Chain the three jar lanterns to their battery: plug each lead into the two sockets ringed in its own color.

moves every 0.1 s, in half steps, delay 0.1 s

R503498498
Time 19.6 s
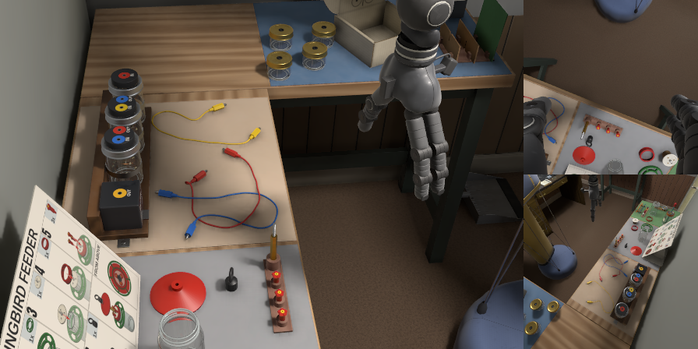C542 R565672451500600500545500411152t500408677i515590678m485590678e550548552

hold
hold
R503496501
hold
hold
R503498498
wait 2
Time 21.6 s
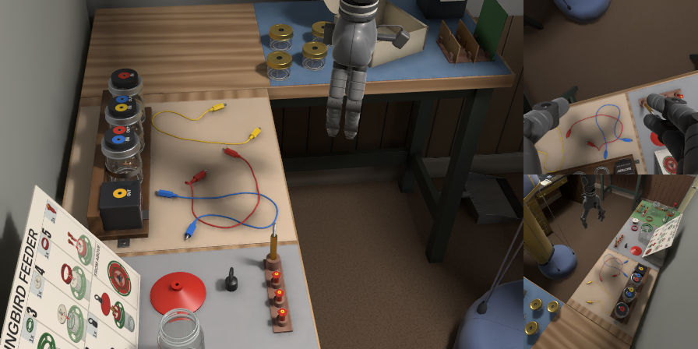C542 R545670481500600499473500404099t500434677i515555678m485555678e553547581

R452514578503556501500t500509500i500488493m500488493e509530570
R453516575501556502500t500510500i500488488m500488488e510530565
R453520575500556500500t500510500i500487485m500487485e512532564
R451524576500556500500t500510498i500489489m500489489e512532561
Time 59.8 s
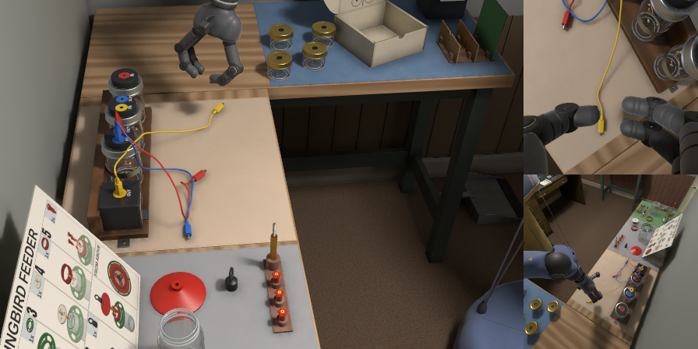C542 R479713564480597487411487544024t500476658i515522660m485523660e578610644

R515576528518488477500
R511564517510494486500
R508544509506498494500
R504524502
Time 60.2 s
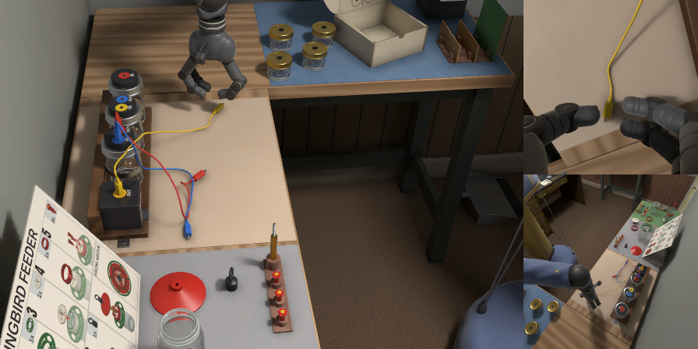C542 R482730571499600499406499535024t500476658i515522660m485523660e570616631

R503510501
hold
hold
hold
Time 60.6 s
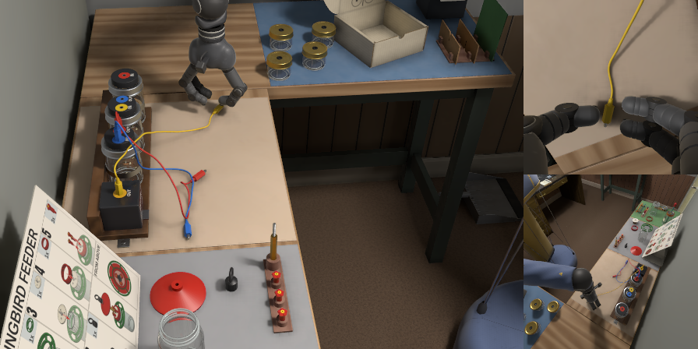C542 R482734572500600500406499534024t500476658i515522660m485523660e569617629

R503502498t500502500i500499500m500499500
R502510496t500504499i500497499m500498499
R502520496t500502500i500499500m500499500
R503524498t500503499i500498499m500498499
R503524498t500504498i500496498m500496499
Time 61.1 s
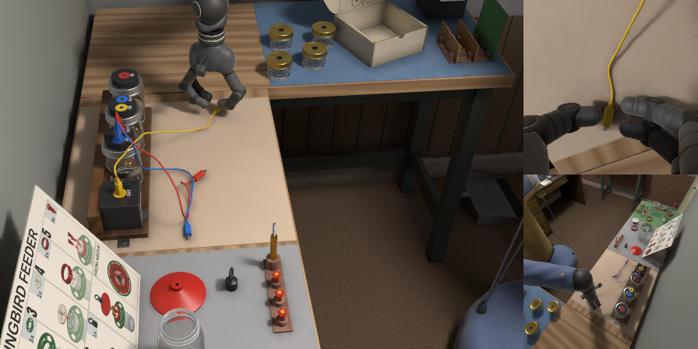C542 R482736571500600500406500534020t500478658i515521660m485521660e569619628

R502518496t500505498
R503512498t500499501i500500501m500500501
R504508500t500497502
hold
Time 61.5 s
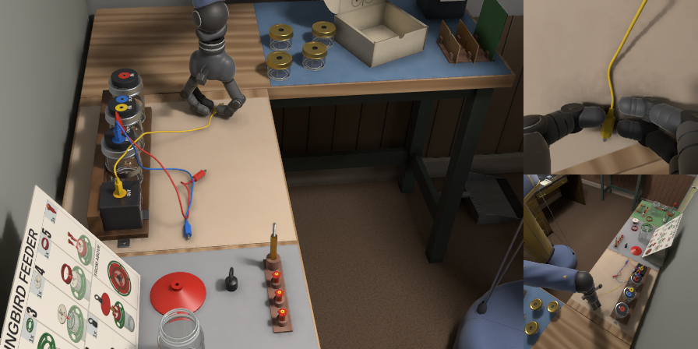C542 R482741571500600500406500534013t500482657i515518659m485518659e569621627

Rt500498501
Ri500501500
hold
R502496499t500505500i500496500m500496500
Ri500495500m500495500
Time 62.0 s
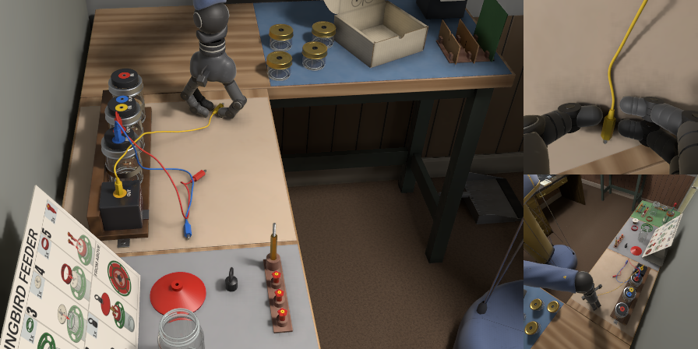C542 R482742571500600500406499534019t500479659i515520660m485520660e569621627

Rt500505500i500495500m500495500
Rt500504500i500495500m500495500
Ri500495500m500495500
Rt500503500i500495500m500495500
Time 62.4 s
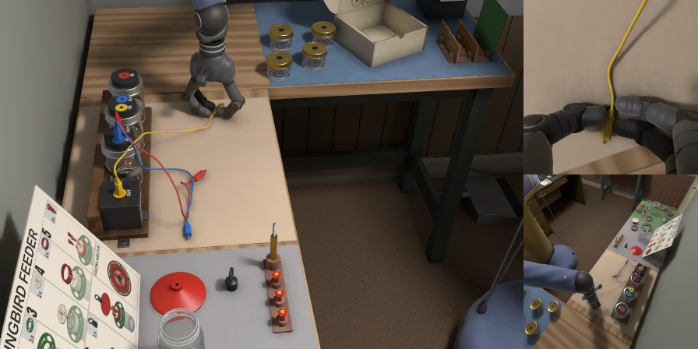C542 R482742571500600500406499534007t500485659i515514660m485514660e569621627

Rt500498500i500495500m500501500
Ri500495500
Ri500495499m500501499
R504498500i500494500
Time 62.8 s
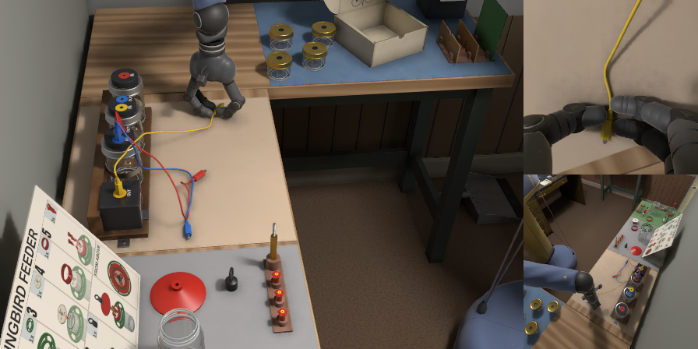C542 R482742571500600500406499534005t500484659i515508660m485514660e569621627

R502500499t500502499i500499499m500499499
Rt500504498i500499499m500497499
Rt500505498
R504498500m500497499
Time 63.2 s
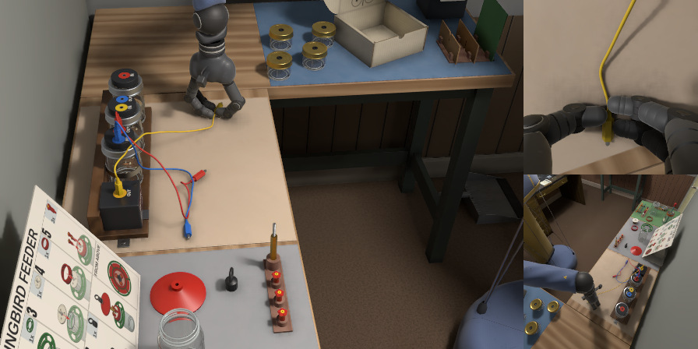C542 R482742571500600500406499534002t500484658i515505659m485514660e569622627

Rt500503499
hold
hold
R502498499
hold
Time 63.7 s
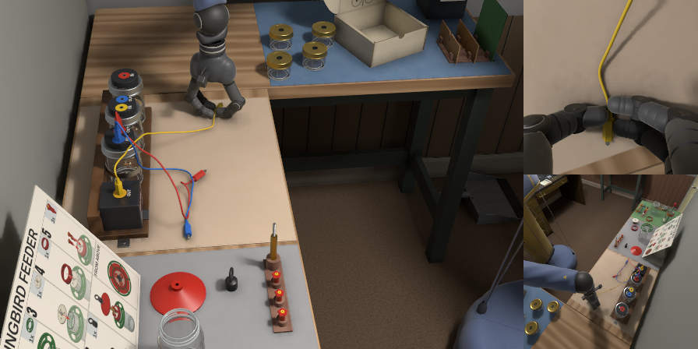C542 R482742571499600500406499534002t500485658i515505659m485514660e569622627

hold
R503492501
R503484501
R502470499t500503499i500499499m500497499
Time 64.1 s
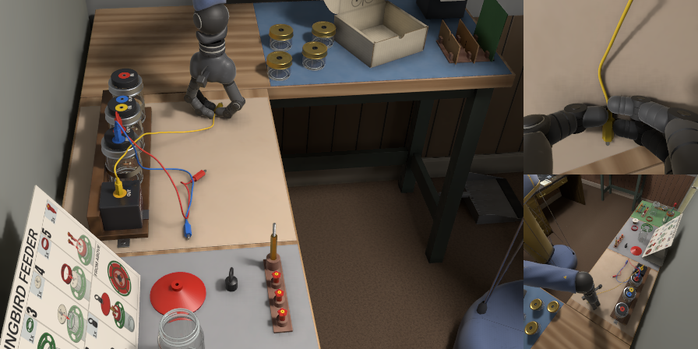C542 R482742571500600500406499534002t500485658i515505659m485513660e569622627

R503454498498502504500i500498499m500496499
R502434496493508511500t500504498
R502416496490512521500t500505498i500497499
R497402492484520531500m500495498
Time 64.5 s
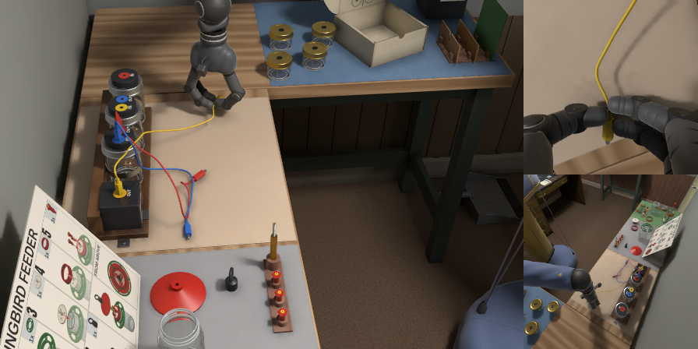C542 R482734571496600498407497537001t500486658i515505659m485513660e572618633

R491396486480526539500t500506497i500496498
R483394477471528544500m500494498e569458591
R477398467466528547500i500496498
R466404458463528550500
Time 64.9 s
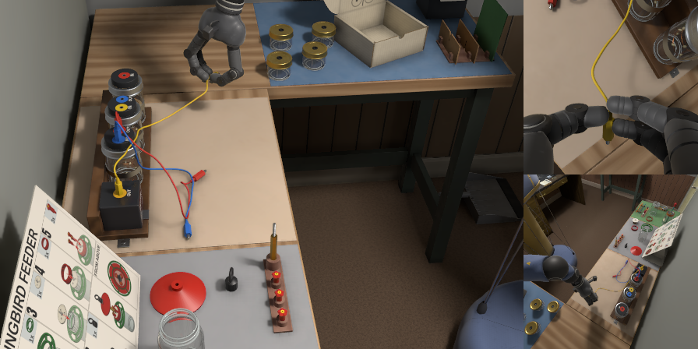C542 R479713568468594488418479554000t500486659i515504659m485513660e584610651

R456414450460528549500t500506496m500494497
R446426442457526548500i500496498
R440440436454522548500t500506497
R436454432453518546500
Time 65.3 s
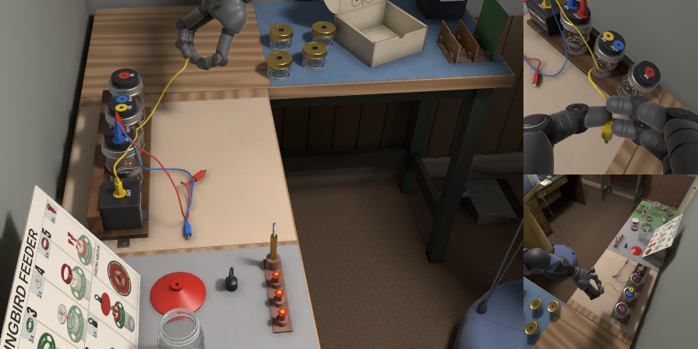C542 R469695557436573475440473575000t500487658i515504659m485511660e594607661

R432468434454516543500
R429486433454514543500e476572458
R429498433453512542500
R431510440458510538500
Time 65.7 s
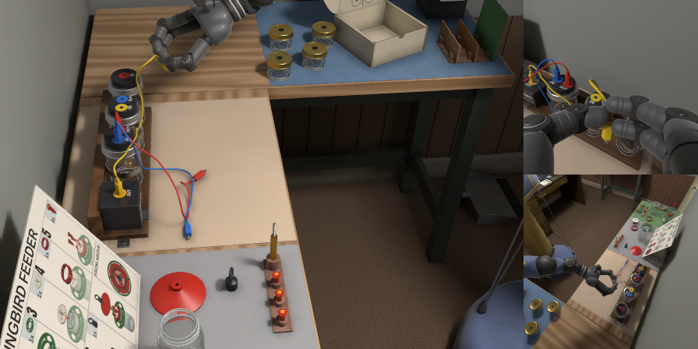C542 R454687543415541466457485589000t500487658i515504659m485512660e592617657

R435522446465506534500
R450526458472504527500
R463526471483504518500e480570435
R478522483490502511500e480544449
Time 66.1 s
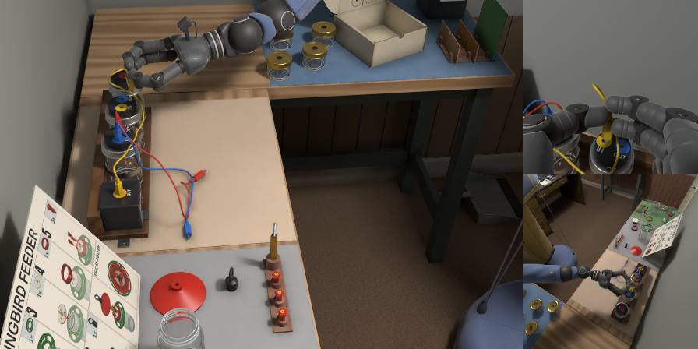C542 R440690532408513463463500593000t500487658i515504659m485512660e586636642

R485514488e487528465
R494508494
R499502498501502502500
hold
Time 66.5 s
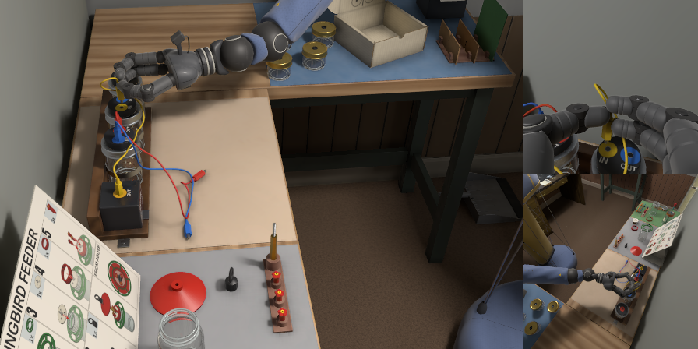C542 R436694530407507463463503593000t500487658i515504659m485512660e584642636

hold
hold
R503498498502500503500
R503500498506500506500
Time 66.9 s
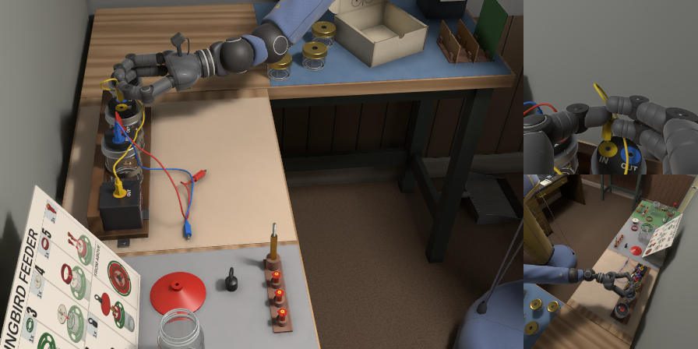C542 R435694530407506464464502593000t500487658i515504659m485512660e584643635

R503506498508500505500
R502506499506500506500
R503508501
R503508501
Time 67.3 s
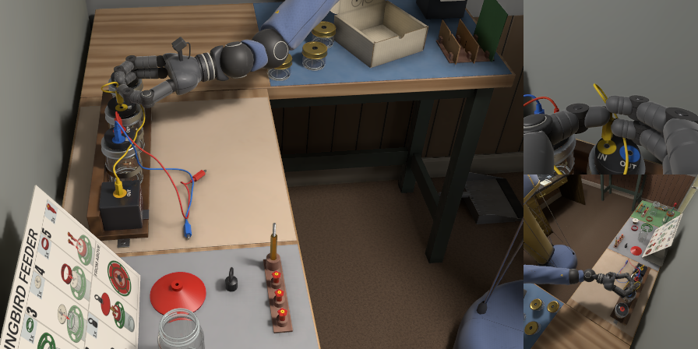C542 R435696529407504464464496593000t500487658i515504659m485512660e583644634

R504506500
R504506500
R504508500
R504512500502500499500
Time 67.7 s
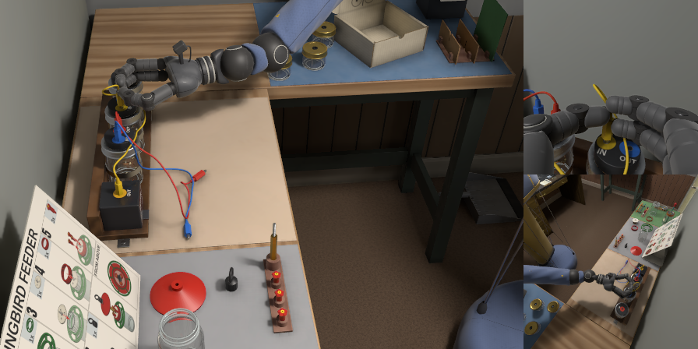C542 R435698530407504464464496593000t500487658i515504659m485512660e584645633

R504514500
R504516500
R506520498
R507522500
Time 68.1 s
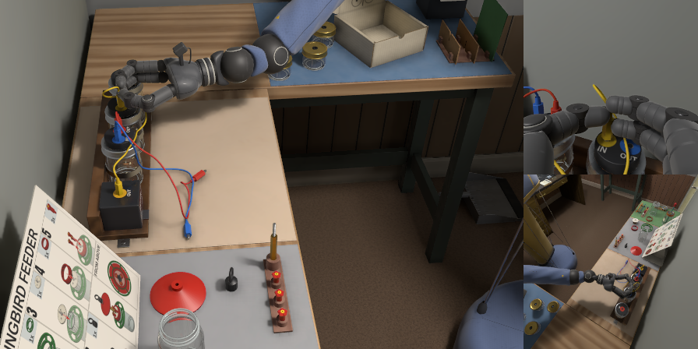C542 R435699530407504464464496593000t500487658i515504659m485512660e584646633

R506518501
R507522500e497508492
R507528500e496508490
R502498499502500499500e503502501
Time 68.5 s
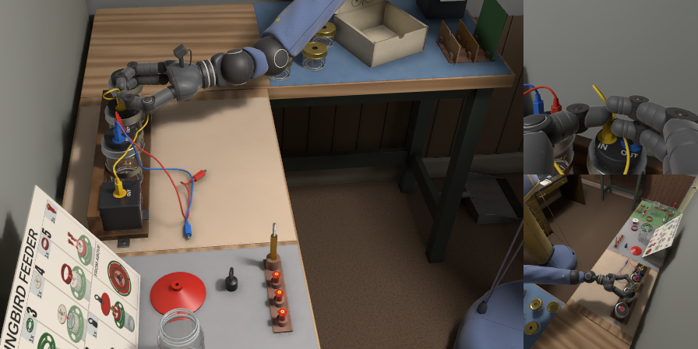C542 R435700530407503464464496593000t500487658i515503659m485512660e583647632

hold
R503498501
hold
hold
